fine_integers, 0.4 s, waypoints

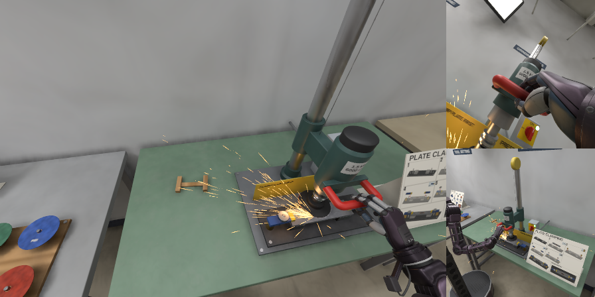R 345 -388 223, 86 28 -42, 43 5 90, 9, tips 14 40 100, 21 63 106, 5 58 106, -9 36 47, -18 35 42. Base. Camera 130 -6 669, 72 -6 -69, -8 -100 0
34486,-38805,22298,13922,17601,11938,863,1418,3951,9989,2123,6318,10624,509,5831,10602,-871,3640,4735,-1837,3500,4228,0,0,0

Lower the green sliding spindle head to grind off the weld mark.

34463,-38766,21295,14002,17777,12057,0,1535,5255,9270,1760,3910,9933,415,4147,9865,-864,3655,4696,-1804,3501,4227,4,-4,3
